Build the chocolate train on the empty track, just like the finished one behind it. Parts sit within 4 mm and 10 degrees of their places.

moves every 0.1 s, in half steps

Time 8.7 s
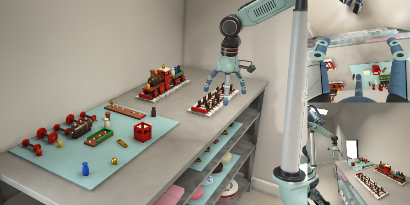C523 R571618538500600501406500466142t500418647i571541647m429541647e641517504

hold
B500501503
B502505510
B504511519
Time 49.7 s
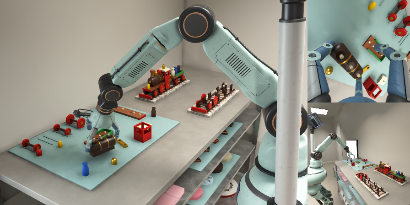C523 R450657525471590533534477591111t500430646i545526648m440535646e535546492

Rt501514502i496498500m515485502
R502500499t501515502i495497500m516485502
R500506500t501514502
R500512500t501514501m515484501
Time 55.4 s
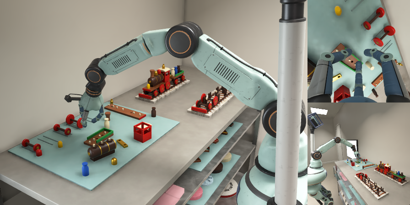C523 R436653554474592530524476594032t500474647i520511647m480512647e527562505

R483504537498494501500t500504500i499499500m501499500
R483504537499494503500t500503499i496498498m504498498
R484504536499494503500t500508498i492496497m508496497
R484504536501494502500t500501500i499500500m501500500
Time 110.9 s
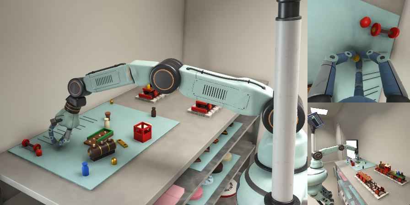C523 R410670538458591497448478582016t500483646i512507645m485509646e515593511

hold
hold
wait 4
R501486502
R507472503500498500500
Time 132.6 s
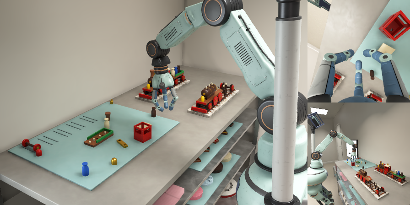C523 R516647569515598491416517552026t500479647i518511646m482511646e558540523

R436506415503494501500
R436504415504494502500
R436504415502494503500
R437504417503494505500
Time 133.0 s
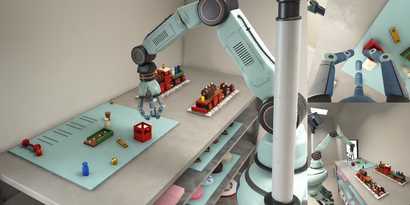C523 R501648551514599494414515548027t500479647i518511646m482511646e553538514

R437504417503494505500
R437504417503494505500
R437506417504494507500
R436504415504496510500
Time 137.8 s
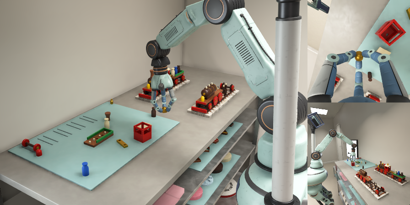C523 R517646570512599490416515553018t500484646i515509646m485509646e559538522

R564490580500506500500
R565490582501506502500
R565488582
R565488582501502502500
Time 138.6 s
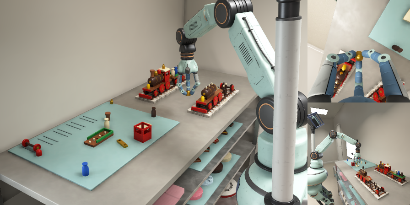C523 R546641606507599489419512557018t500484646i515509646m485509646e571545539

R565490582506500506500
R567488581508500505500
R566488579508498505500
R563488579508496505500
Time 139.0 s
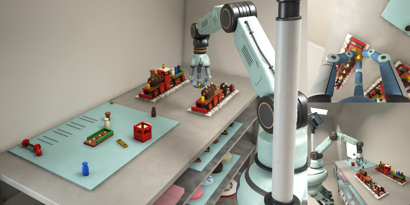C523 R561638624503600493418507557018t500484646i515509646m485509646e578551548

R561490575509496504500t500502499
R556490567511496503500
R544492555508496502500
R529502536506496501500
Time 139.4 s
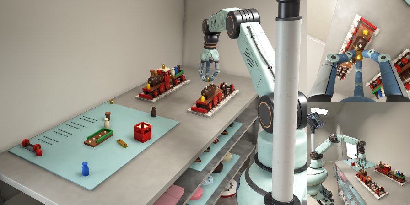C523 R573636639501600499416501555018t500484646i515509646m485509646e585558555

R514512519
R504510507
R501502502502500499500
hold
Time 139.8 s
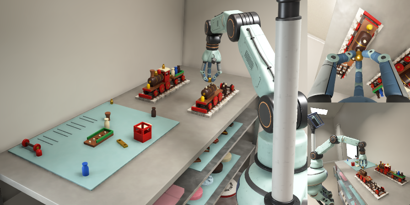C523 R575638641501600500416500554018t500484646i515509646m485509646e586560557

hold
hold
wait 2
R499502498
hold
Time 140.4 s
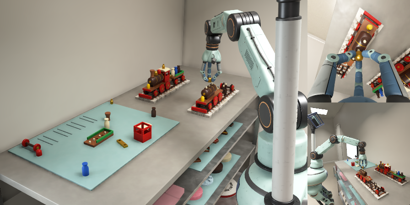C523 R575638641501600501416500554018t500484646i515509646m485509646e585559556

hold
hold
R500508500501500502500
R500516500
R502518499
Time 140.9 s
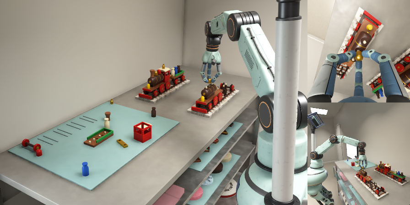C523 R575639641500600501416500554018t500484646i515509646m485509646e586559556

R500520500
R500518500
R500516500
R500510500
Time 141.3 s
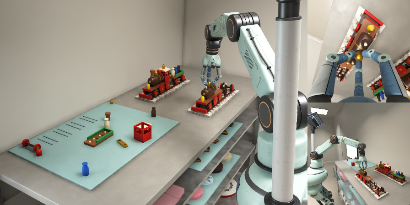C523 R575643641500600501416500554018t500484646i515509646m485509646e585560557

hold
R500500500
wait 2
Rt500501500i498499499m502499499
Rt500499500i499500500m501500500
Rt500498500i502501500m498501500
Rt500496500i504502500m496502500
Rt500496500i504502500m496502500
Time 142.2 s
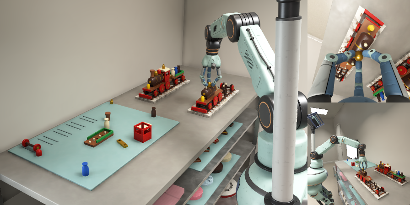C523 R575644641500600501416500554024t500480647i517510646m483510646e585560557

hold
Rt500498500
hold
Rt500499500
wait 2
R500486500
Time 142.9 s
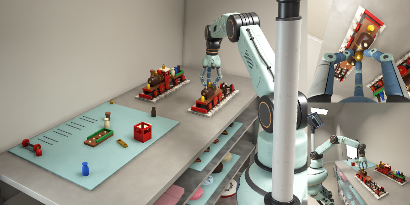C523 R575643641500600501416500554029t500477647i519511647m481511647e585560557

R496470498t500495500i504502500m496503500
R481458493500504500500
R462456488500508500500i504502500
R438474480500512500500m498501500
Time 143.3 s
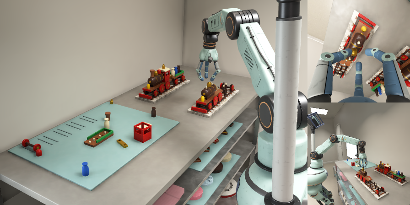C523 R569635639500600501418499557038t500473647i523513647m477514647e584558555

R415498473499516503500
R404514468499518503500
R399518466499520503500
R399518466499520503500
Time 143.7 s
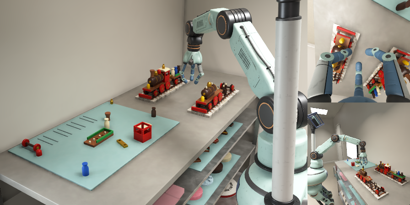C523 R548637632499600501427498568039t500473647i524514647m476514647e575556551

R399520466500520504500
R402520467501520506500
R399518466503520505500
R398518465503520505500
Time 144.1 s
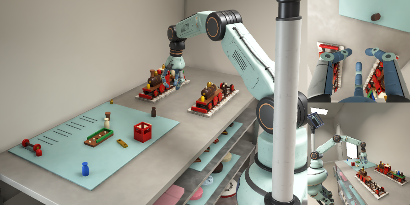C523 R525642625496600504438495579039t500473647i524514647m476514647e566557547

R399520466501520506500
R402520467501520509500
R402520467503520508500
R401518465503520508500
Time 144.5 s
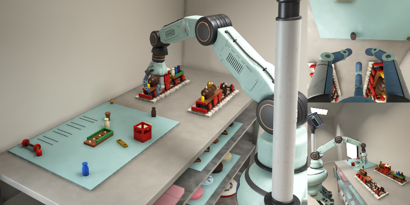C523 R503646617491599506452490587039t500473647i524514647m476514647e556560544

R399518466502522511500
R402518467503522512500
R402518467503522512500
R402518467501522513500
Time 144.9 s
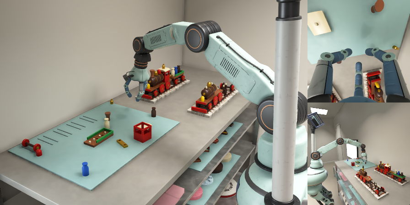C523 R481650610484598510468486594039t500473647i524514647m476514647e547566541

R399518466501522513500
R402520467500522514500
R403520469501522516500
R415516473501520516500
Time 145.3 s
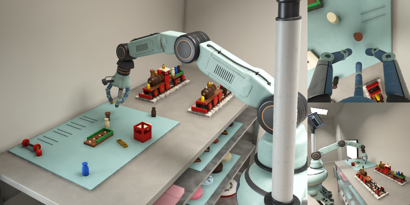C523 R459654603476596513486483598039t500473647i524514647m476514647e538575538

R430512475500516514500
R454516484499510510500
R474518493501506506500
R489512497
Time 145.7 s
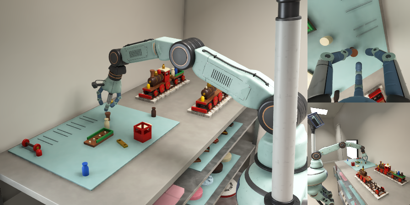C523 R450657600471594515494482598039t500473647i524514647m476514647e533580536

hold
hold
hold
hold
R498508501498500501500
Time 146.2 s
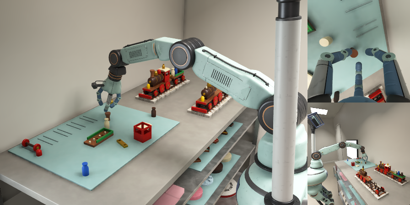C523 R450658600470594515494482598039t500473647i524514647m476514647e533580536

R497516502
R496524505
R495526503500498500500t500505500i496498500m504497500
R498524501
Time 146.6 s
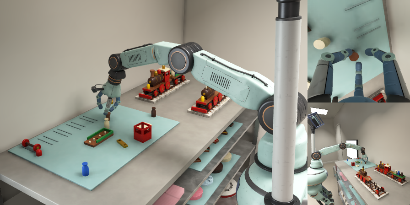C523 R449663600470594514494483598035t500475647i522513647m478513647e533584537

R500518500t500505500i496498500m504497500
Rt500504500i496497500m504498500
R500504500t500502499i497498499m503498499
Rm503498498
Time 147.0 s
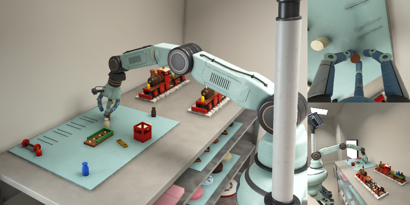C523 R449665600470594514494483598028t500478647i518510646m481512647e532585537

Rm502497498
hold
Rm501497499
hold
hold
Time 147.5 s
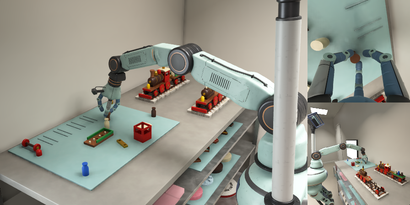C523 R449665600470594514494483598027t500477646i517510646m481512646e532585537

hold
hold
hold
R502488499
R506474501
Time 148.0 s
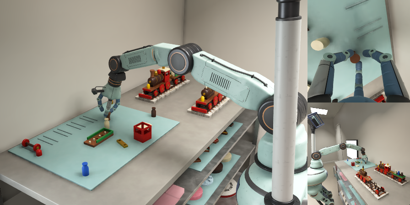C523 R449664600470594514494483598028t500477646i517510646m481512646e532585537

R526464507497504499500
R547462515495506496500
R569466521494508494500
R587474526494510494500
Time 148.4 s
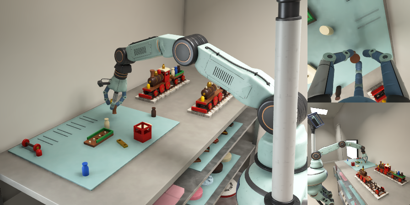C523 R459656603473595513497486599028t500477646i517510646m480512646e537575538

R593476529495512496500
R596476530497514495500
R595476528497514495500
R595476528495512496500
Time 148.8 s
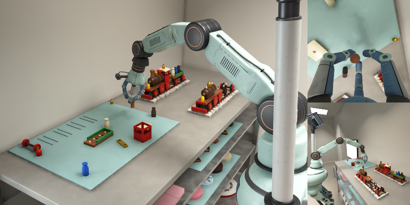C523 R480651610477596513507488599028t500477646i517510646m480512646e548563539

R598476529496514498500
R595478528498514497500
R597476527499516498500
R595476528499516498500
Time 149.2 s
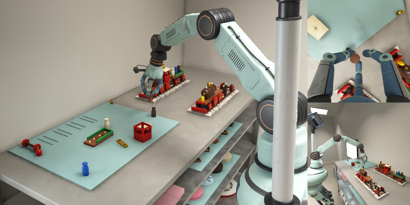C523 R501646616479597513517490598028t500477646i517510646m480512646e558553540

R596476530502516499500
R596476530502516499500
R595476528500516500500
R597476527502516499500
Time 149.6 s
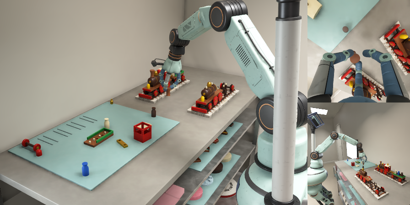C523 R523641622480597516529490595028t500477646i517510646m480512646e568547539

R595476528504516500500
R595476528504518500500
R597476527503518501500
R594476526506516501500
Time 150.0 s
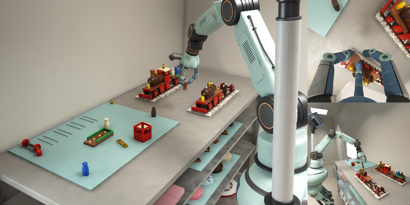C523 R544635628482596521541488590028t500477646i517510646m480512646e577542538

R595476528506516501500
R589478525504516500500
R575482522506514499500
R561486519506512499500
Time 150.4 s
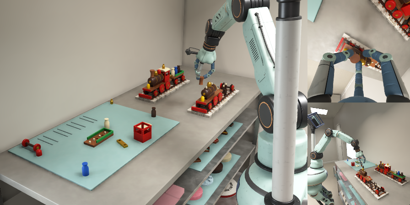C523 R563631634484595528551484584028t500477646i517510646m480512646e585539537

R540498511503508501500
R520508506
R508508502502502499500
hold
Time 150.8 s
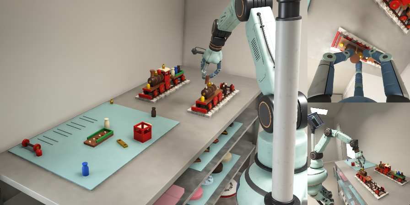C523 R569631636485594530555483582028t500477646i517510646m480512646e587538538

hold
R498500501
hold
hold
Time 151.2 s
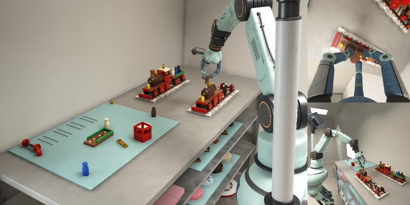C523 R569631636485594530555482582028t500477646i517510646m480512646e587538538

hold
R500508500498500501500
R501516502498500504500
R501520502498500504500
R501520502
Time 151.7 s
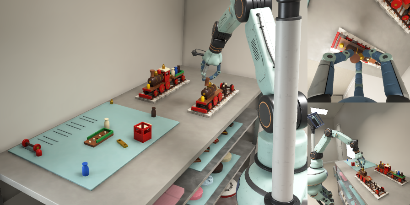C523 R569634636484594529555485582028t500477646i517510646m480512646e587540539

R500518500
R500514500
R500508500
hold
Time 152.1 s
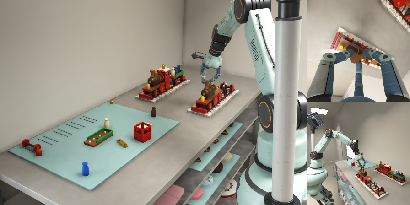C523 R569637636484594529555485582028t500477646i517510646m480512646e587541540

hold
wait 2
Rm500499500
Rt500499500m501500500
Rt500498500i502501500m498501500
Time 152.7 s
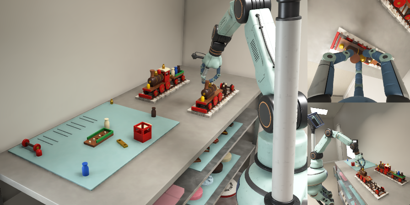C523 R569637636484594529555485582028t500477646i517510646m480512646e587541540

Rt500495500i504502500m496502500
hold
Ri505503500
Ri504502501
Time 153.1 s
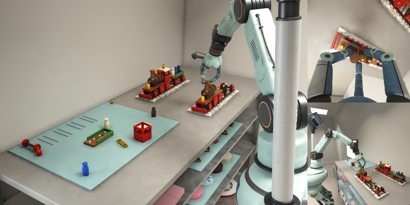C523 R569637636484594529555485582037t500472646i521512646m477514646e587541540

Ri503502501
Rm499500500
hold
hold
R500486500
